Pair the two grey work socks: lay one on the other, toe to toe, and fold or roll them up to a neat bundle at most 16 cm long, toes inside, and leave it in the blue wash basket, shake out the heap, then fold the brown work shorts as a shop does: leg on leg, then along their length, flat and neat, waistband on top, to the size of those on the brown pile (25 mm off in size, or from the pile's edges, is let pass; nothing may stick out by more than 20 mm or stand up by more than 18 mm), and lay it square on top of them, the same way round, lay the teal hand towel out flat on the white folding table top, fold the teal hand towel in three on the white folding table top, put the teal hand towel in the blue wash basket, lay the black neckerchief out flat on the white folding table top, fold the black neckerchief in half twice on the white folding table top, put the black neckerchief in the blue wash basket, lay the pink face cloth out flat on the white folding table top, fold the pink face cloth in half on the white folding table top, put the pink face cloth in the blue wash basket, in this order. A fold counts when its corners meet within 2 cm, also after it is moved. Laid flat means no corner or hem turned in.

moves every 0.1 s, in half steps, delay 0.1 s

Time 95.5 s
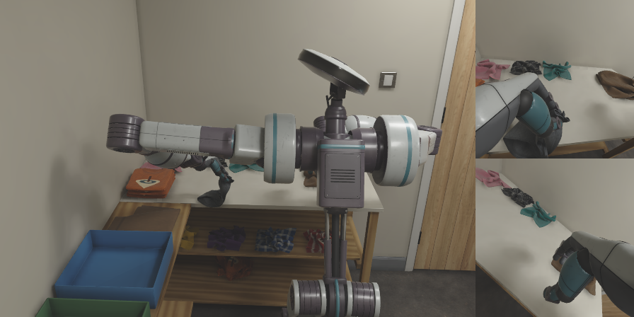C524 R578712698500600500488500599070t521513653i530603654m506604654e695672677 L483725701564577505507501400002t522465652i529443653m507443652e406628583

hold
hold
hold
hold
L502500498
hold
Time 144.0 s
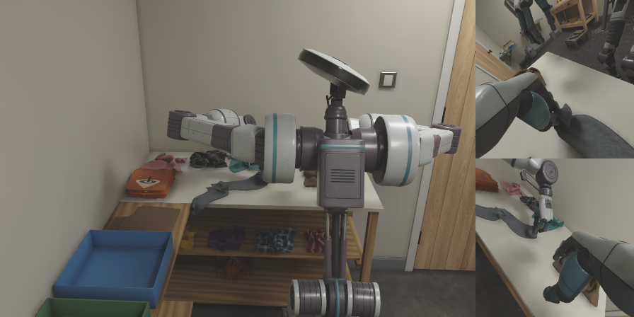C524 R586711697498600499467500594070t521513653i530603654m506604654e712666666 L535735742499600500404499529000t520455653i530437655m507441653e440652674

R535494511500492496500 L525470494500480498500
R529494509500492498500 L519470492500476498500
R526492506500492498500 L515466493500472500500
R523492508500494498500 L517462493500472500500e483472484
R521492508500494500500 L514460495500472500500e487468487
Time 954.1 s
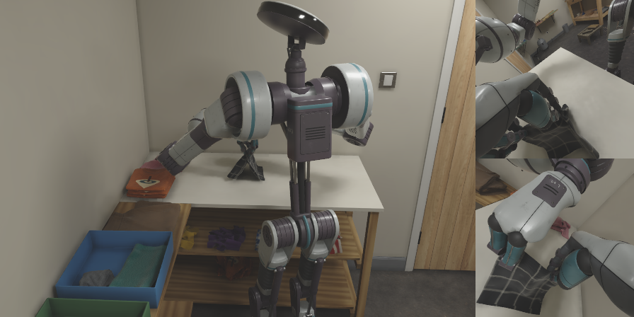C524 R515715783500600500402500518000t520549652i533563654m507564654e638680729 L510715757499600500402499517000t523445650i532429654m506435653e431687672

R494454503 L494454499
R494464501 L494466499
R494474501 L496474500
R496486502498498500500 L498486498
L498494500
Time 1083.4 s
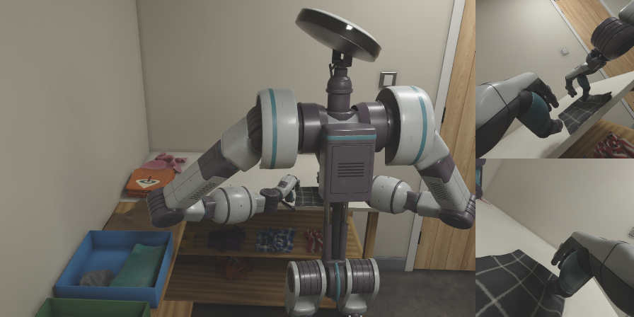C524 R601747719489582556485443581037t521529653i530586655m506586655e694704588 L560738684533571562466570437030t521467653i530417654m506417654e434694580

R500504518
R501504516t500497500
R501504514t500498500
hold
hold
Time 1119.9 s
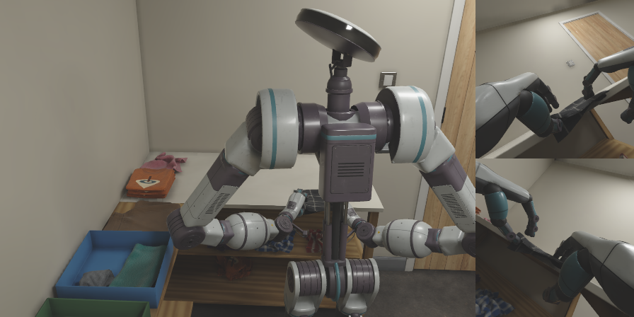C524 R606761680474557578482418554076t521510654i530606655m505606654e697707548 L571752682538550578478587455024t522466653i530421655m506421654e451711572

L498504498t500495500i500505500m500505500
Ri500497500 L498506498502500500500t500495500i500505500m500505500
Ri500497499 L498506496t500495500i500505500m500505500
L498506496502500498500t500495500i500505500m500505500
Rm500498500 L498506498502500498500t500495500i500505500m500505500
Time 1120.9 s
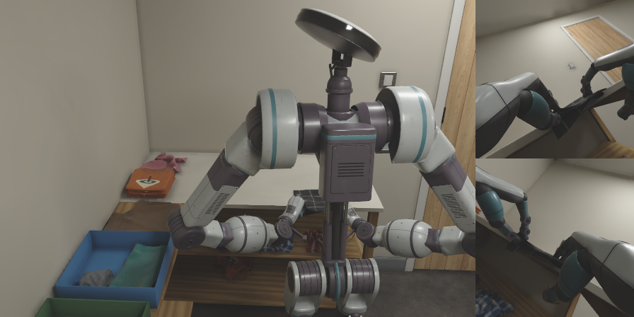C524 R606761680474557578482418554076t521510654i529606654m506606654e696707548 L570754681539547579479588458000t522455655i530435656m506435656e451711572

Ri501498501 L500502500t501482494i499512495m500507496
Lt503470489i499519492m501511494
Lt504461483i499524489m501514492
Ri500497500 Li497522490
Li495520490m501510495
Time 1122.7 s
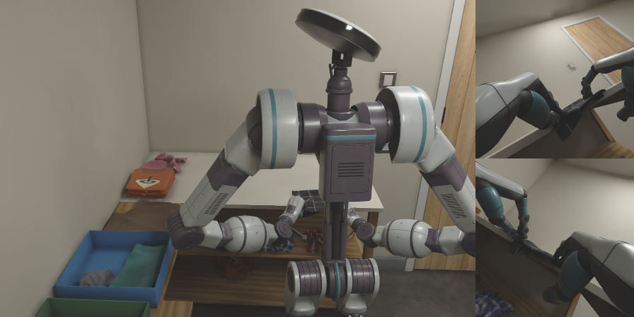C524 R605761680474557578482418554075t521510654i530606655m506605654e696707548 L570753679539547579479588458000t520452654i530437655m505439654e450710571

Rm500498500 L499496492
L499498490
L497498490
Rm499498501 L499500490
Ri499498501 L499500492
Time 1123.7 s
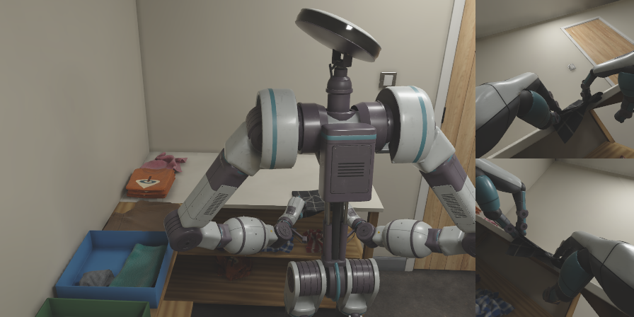C524 R605761680474557578482418554075t521510654i530606655m506606655e697707548 L570752675539547579479588458000t520452654i530437655m505439654e449710569

hold
Ri500498500
hold
Lt505468487i498520491m501507496
Lt503490495i499500498m500490500
Ri500498500 Lt502523500i500470502m500471502
Lt502537500i500458500m500457501
Lt501539501i500465499m501467500
Lt500521500i499482498
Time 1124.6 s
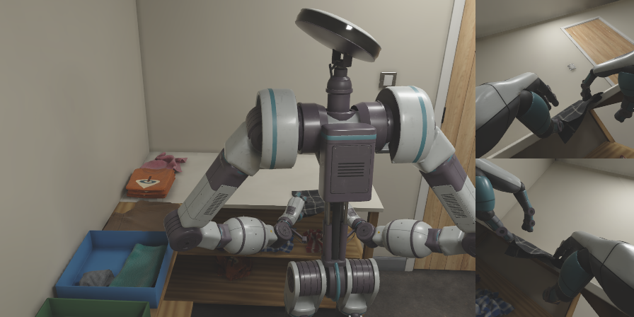C524 R605761680474557578482418554075t521510654i530605655m506606655e697707548 L569752675539547579479588458064t522483654i530399656m505399655e449710569

Rm501498499 Lt500507499
Li500499500
hold
Rm500499500
hold
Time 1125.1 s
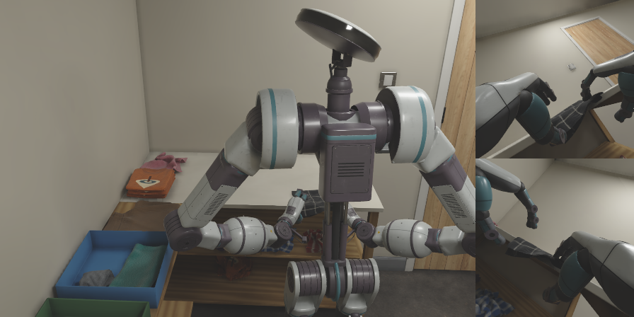C524 R606761680474557578482418554075t521510654i530606655m506606654e697707548 L569752675539547579479588458075t521490653i530394655m506395654e449710569

hold
L500500500
Rm499498500 L500498498
L500498496
L500498496
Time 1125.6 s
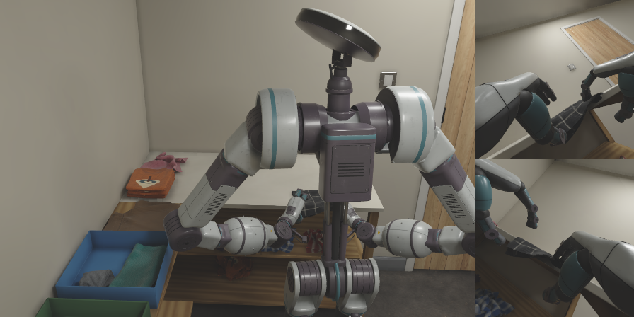C524 R606761680474557578482418554076t521510654i530606655m506606654e697707548 L570752675539547579479588458075t521490653i530394655m506395654e449710569

L499498494
L499498492
L499498488498498500500
Rm500498501 L499498488
L499498486498500502500
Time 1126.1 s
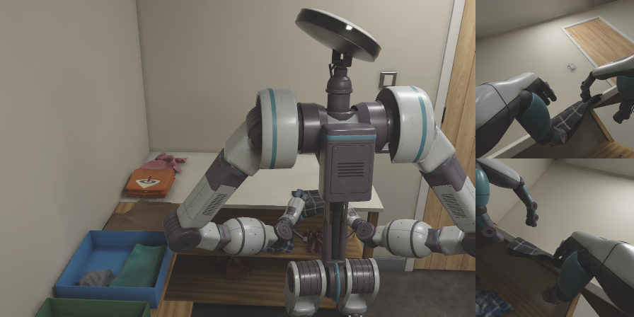C524 R605761680474557578482418554076t521510654i530606655m505606654e697707548 L569751672538548579480588457075t522490653i530394655m506395654e448710567

Ri501498501 L499500488e492494499
L501502490498500502500
hold
Ri500498500 L502500498496500502500
Rm500498499 L500500502
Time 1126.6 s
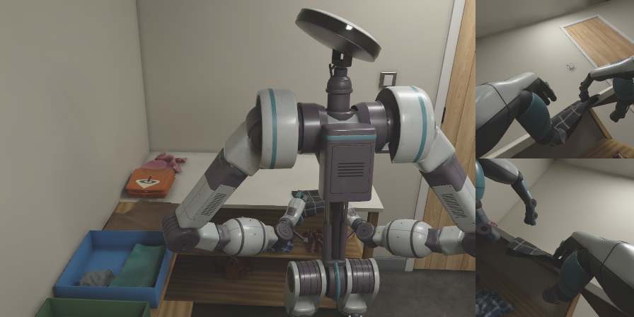C524 R606761680474557578482418554076t521510654i530606655m506606655e697707548 L569751670537550578478587455075t522490653i530394655m506395654e447709566

Ri500498499 L500502504
L501506506498500500500
L503506508
L503508508498500502500
Ri499498500 L501508510498500502500
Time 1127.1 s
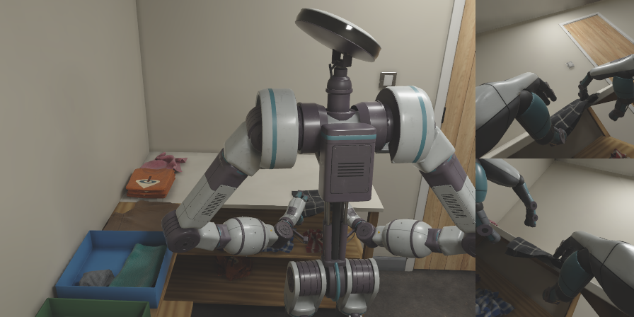C524 R606762680474557578482418554076t521510654i530606654m506606654e696707548 L570753672537552577478586454075t522490653i530394655m506395654e448709567

L501508510498500502500
Rm501498500 L501510512
L503510512498500502500
L503508512
L503506510496500500500
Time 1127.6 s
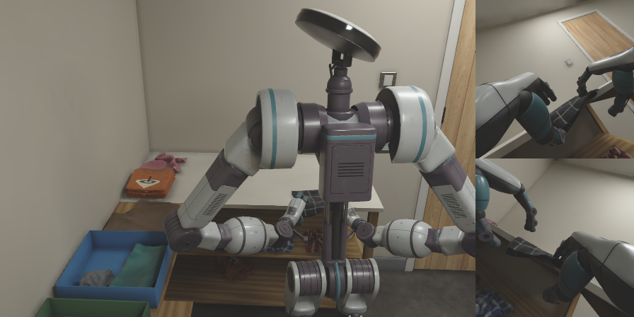C524 R606762680474557578482418554076t521510654i530606654m506606654e696707548 L570755675536553576477585452075t522490653i530394655m506395654e449710568

Rm500498500 L501508510
L501506510498500502500
L501506508
Ri500497501 L503506508498500502500
Rm499498501 L503508508
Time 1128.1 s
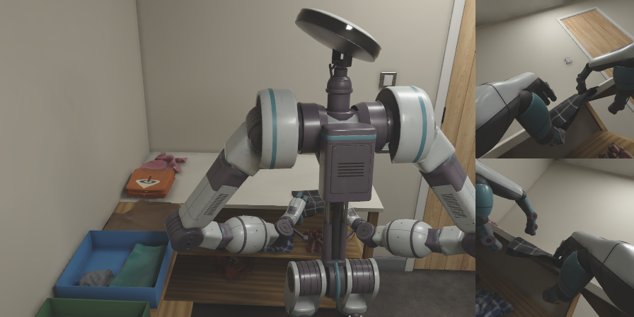C524 R606762680474557578482418554076t521510654i530606655m506606654e696707548 L571757677536555575476583450075t522490653i530394655m506395654e450711569

L501506510498500500500
L501506510
L501506510498500502500
L501506508
Ri500497500m500498500 L501504508
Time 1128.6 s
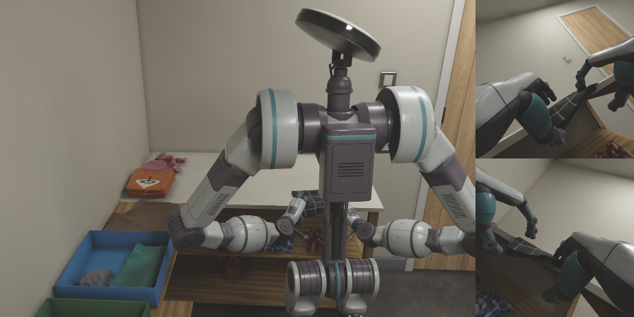C524 R606761680474557578482418554076t521510654i530606655m505606655e697707548 L571758679536556574475583449075t522490653i530394655m506395654e451711571

Rm500498499 L501504508498500500500
Ri500497499 L501504506
hold
hold
L500500502
Ri500498500m501498500
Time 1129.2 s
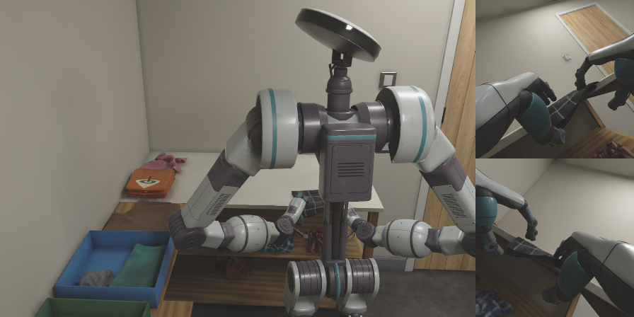C524 R605761680474557578482418554075t521510654i530606654m505606654e696707548 L571759680536557574475582449075t522490653i530394655m506395654e452712571

hold
L500502500
L500506500
L500510500
Ri500498501 L502510500
L502510500
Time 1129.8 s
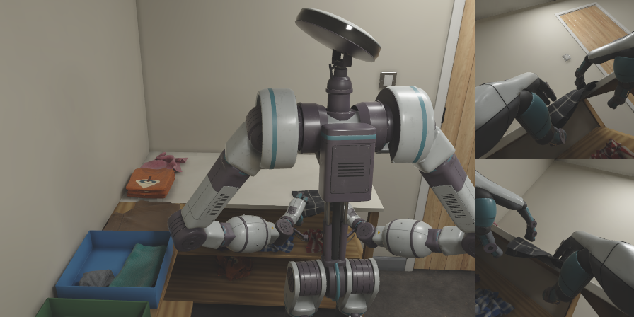C524 R606762680474557578482418554076t521510654i530606654m506606654e696707548 L571760680536557574475582449075t522490653i530394655m506395654e452712571

Rm500497500 L502510502
Ri500497500 L500508502
Rm499497500
hold
L500502500
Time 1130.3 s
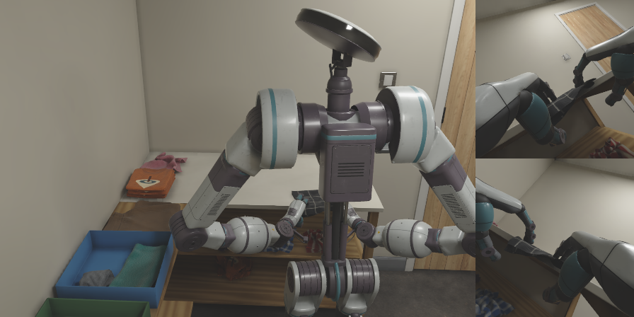C524 R606761680474557578482418554075t521510654i530606655m506606654e696707548 L571762681536557574475582449075t522490653i530394655m506394654e453712572

Rm500498500
hold
L500502500
L500504500
hold
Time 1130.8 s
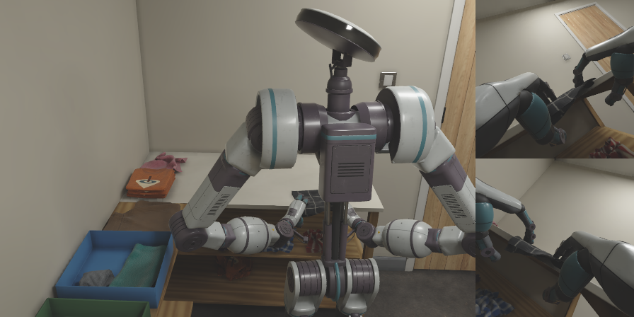C524 R606761680474557578482418554075t521510654i530606655m506606654e696707548 L571762680536557574475582449075t522490653i530394655m506394654e453712572

L500504502
hold
hold
hold
hold
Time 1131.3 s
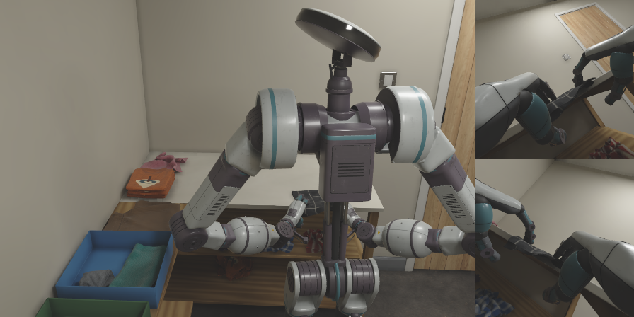C524 R606761680474557578482418554076t521510654i530606655m506606655e696707548 L571762680536557574476582449076t522490653i530394655m506393654e453712572

L500504504
L499504506m500502501
L501502508
Ri500498500 L501502510i500502499
Ri500498499 L501504510m500503500
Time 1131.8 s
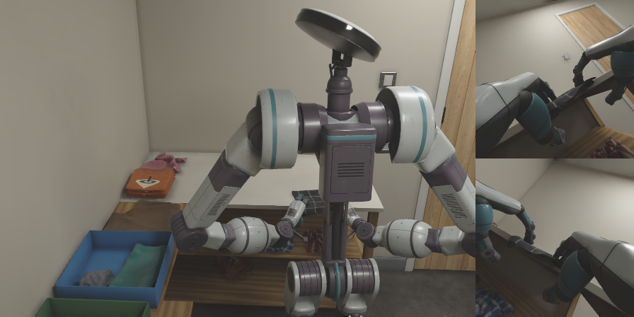C524 R606761680474557578482418554076t521510654i530606655m506606655e696707548 L571762681536557574476583449076t521490653i530394655m506393655e454712572

L499504510m500503500
Rm501498500 L499504510
L499504510i499501501m500504500
L501504510
L501504510
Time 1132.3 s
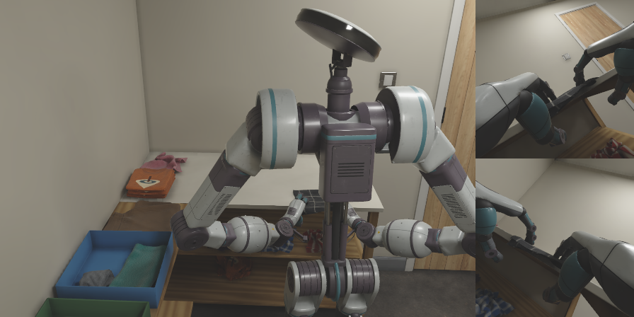C524 R606762680474557578482418554076t521510654i530606654m506606655e696707548 L571762683536556574476583449076t521490653i530394654m506393655e454713574

Ri500498501 L501504508m500504499
Rm500498500 L499504508
L499504510
Rm499497500 L499506510i501501500
R500504502 L499506508m499502500
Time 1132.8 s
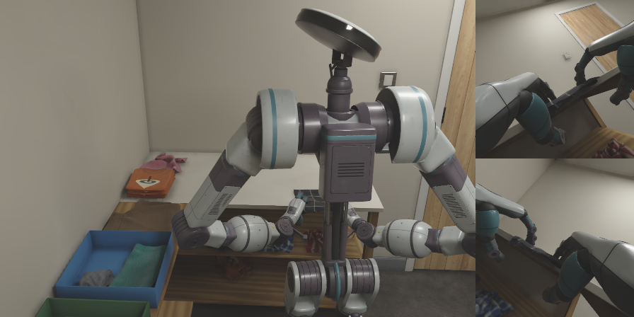C524 R606761680474557578482418554076t521510654i530606655m506606655e696707548 L572762685536556574476583449075t521490653i529395655m506395654e455713575

hold
hold
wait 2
Lm500503501
R500504498
Rm500498499
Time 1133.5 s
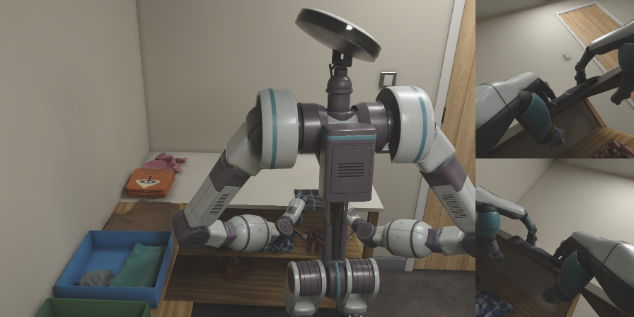C524 R605761680474557578482418554076t521510654i530606655m505606655e696707548 L572762686536556574476583449076t521490653i530394655m505394654e455713575

R500504496 L502504502
hold
R500504496
Ri500497500 L500504502
hold
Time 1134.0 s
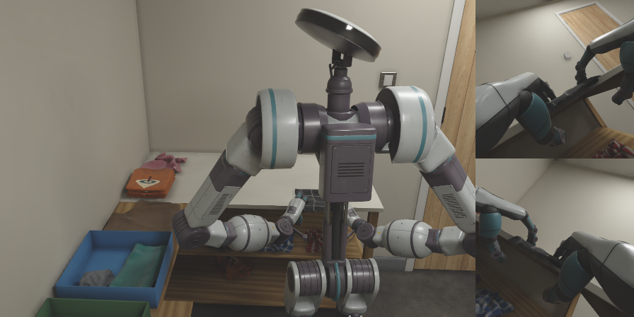C524 R605762679474557578482418554076t521510654i530606655m505606654e697707548 L572762686536556574476583449076t521490653i530394655m506394655e455713575

R500504500m501497501
hold
Lt500497501
Lt503478501
Ri500497500 Lt502479501
Lt502479500
Lt502485499
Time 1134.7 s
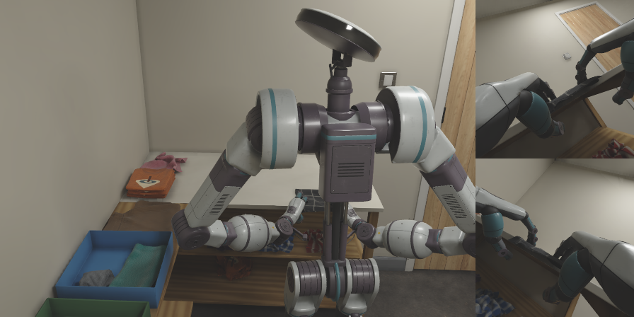C524 R606761679474557578482418554076t521510654i530606655m506606655e697707547 L572762686536556574476583449055t524469654i530394655m506394655e455713575

hold
Rm500497499
Lt500498500
Ri500496499
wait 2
Rm500498500
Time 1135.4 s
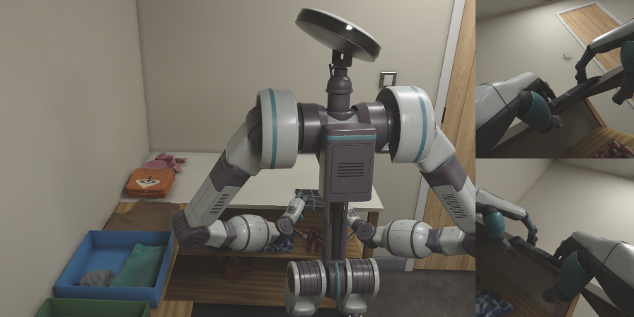C524 R605761679474557578482418554075t521510654i530605654m506606654e697707548 L572762686536556574476583449045t525459653i530394655m506394655e455713575

Lt500493500
Ri499497501
Lt500495500
Ri500497501
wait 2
Ri500497500
hold
Rm499498501
Ri500498500
hold
Rm500498500
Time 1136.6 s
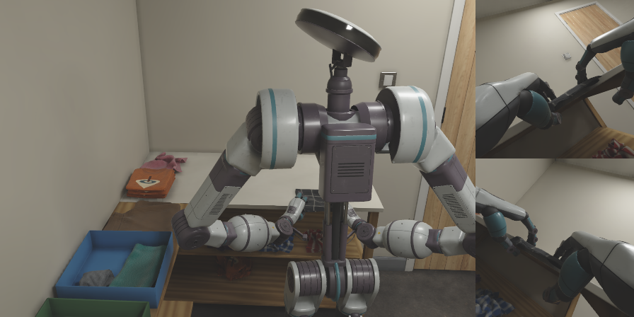C524 R605761679474557578482418554075t521510654i530605655m505606655e697707547 L572762686536556574476583449038t525453654i530394655m506394655e455713575

hold
Rt501510500
Rt503524501
Rt501520501
Rt501519500
Rt502519499
Rt502516499
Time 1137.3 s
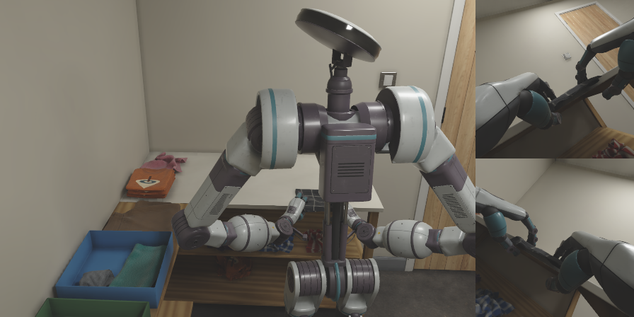C524 R605761679474557578482418554047t524538654i530605655m505606655e697707547 L572762686536556574476583449038t525453654i530394655m506394655e455713575

hold
Rt500503500
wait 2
R500504502 L500502500
R500502502 L500500500
R502498502 L500498500
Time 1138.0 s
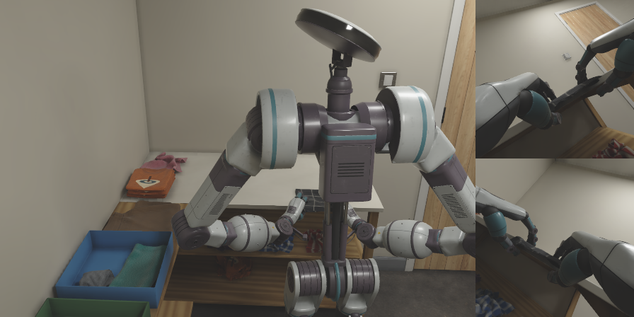C524 R605761679474557578482418554038t525547654i530605655m505606655e697707547 L572762686536557574475582449038t525453654i530395655m506394655e455713575

R502496504 L500494500
R501494508 L500494498
R501494512 L498494496
R501494512 L498494496
R501494510 L498494496
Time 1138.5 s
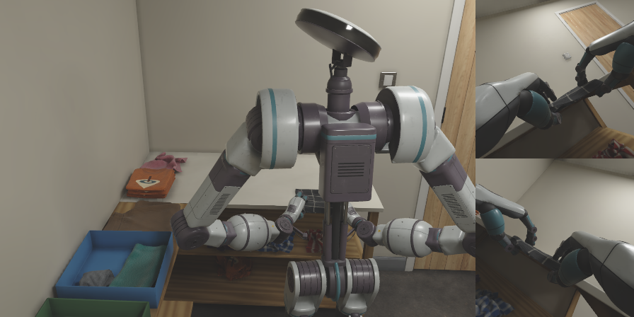C524 R606760681474557578482418554036t525547654i530604655m505604655e697707548 L571760685536557574475582449037t525453654i530395655m505397655e454712574

R500492504 L499492494t500499499
R500490500 L499490492t499495498
R500490498t500501499 L499488494t498495498
R500488500t499500499 L499488494t498494497
R500488500t497499499 L498488496t500498499
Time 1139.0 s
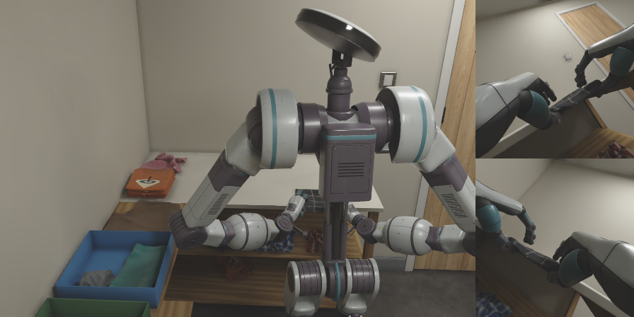C524 R606757681474557578482418554037t525546654i530604655m505604655e697706548 L571758684536557574475582449033t524450652i530395655m505397655e452712573

R500488498t496500499 L500488496t501500500
R500488498t496502498 L498488498t501503502
R500488498t498506497 L498488496t501504502
R500486498t499511496 L500488498
R500484498t500518494 L500488498t501502501
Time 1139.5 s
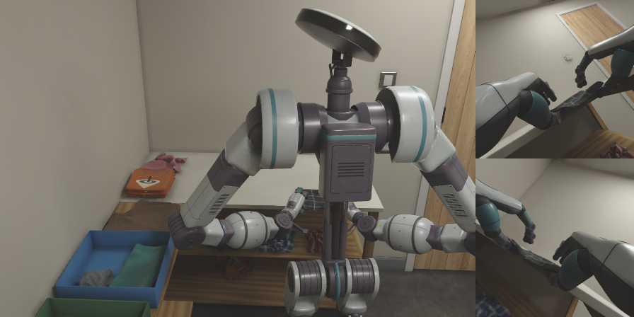C524 R606754681474557578482418554037t522547652i530604655m505604655e698706546 L571754683536557574475582449035t525452653i530395655m505397655e451711572

R500488500t500521493 L500490500
R500490504t500521493 L500492500
R501492506t499517494 L500494502
R500498502t502492504 L500496500
Rt503482508
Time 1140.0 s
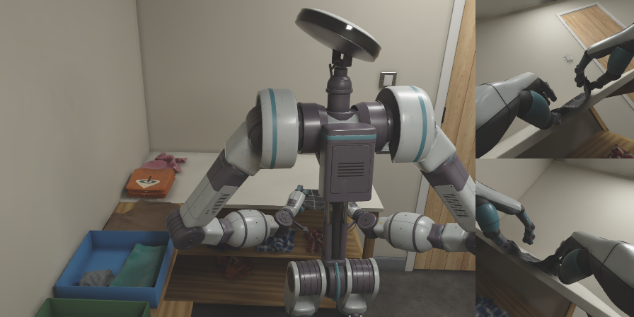C524 R606752681474557578482418554016t522568646i530604655m505604655e698705546 L571752683536557574475582448037t525453654i530395655m505397655e450711572

Rt503481508
R500500498t502488504
Rt501493502
Rt499492501
Rt498491501 Li500502500m500502500
Rt497490500 Li500513501m500511501
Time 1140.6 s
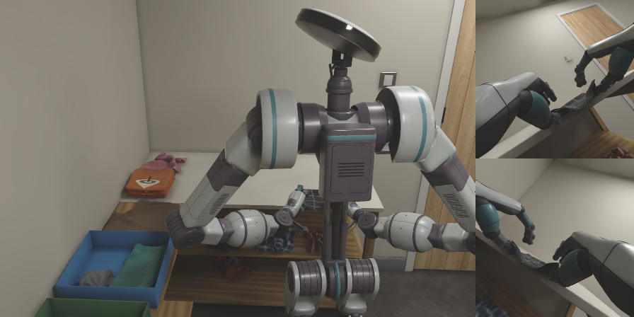C524 R606751681474557578482418554033t525551652i530604655m505604655e698705546 L571752683536557574475582449037t525453654i530395655m505397655e450711571

Rt496491500 Li502508502m499512500
Rt496495500 Li502517498m500516496
Rt500502500 Li501517497m501516495
Rt503505501 Li500517497m501516494
Rt504504501 Li499516495m501515493
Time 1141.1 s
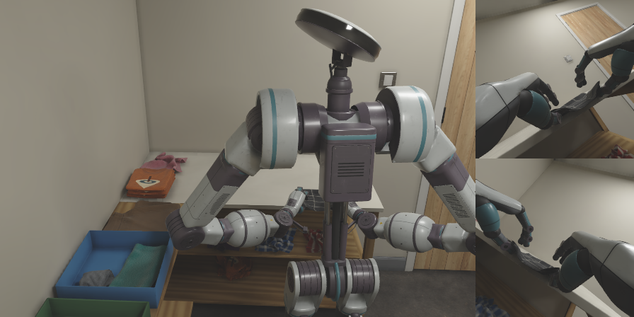C524 R606751681474557578482418554039t522545652i530604655m505604655e698705546 L571752683536557574475582449014t525453654i532418653m506419651e450711571

Rt503503501 Li499516495m501514493
Rt502504500 Li499515494m501514492
Rt500502500 Li499515493m500513491
Rt500504498 Li499514492m500512490
Rt498503498 Li498514492m501511491
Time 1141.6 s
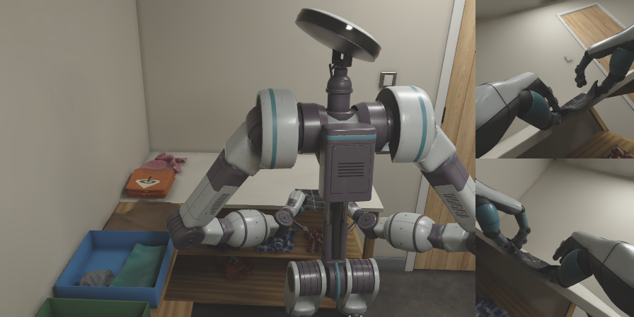C524 R606751681474557578482418554035t525548653i530604655m505604655e698705546 L571752683536557574475582449000t525457655i531438647m506441639e450711571

Rt497502498 Li498513492m501509493
Rt497503498 Li500512492
Rt497504497
Rt500499500i500487500m500488500 Li500509493
Rt501495502i502492502m499492503 Li500509493
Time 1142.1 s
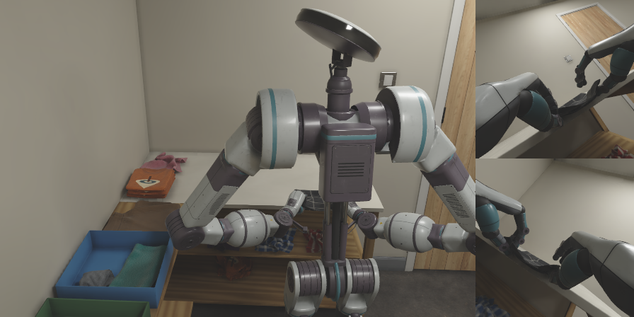C524 R606751681474557578482418554032t523550651i530603655m505603655e698705546 L571752683536557574475582449000t524462655i529444643m508450631e450711571

Rt502498502i502483498m500484496 Li500509493m500502499
Ri501483497m501484495 Li500509493
Rt501501501i500483497m501484495 Li499509493
Rt500501501i499484495m501485494 Li499509493
Rt499500501i499484494m501485493 Li500509493
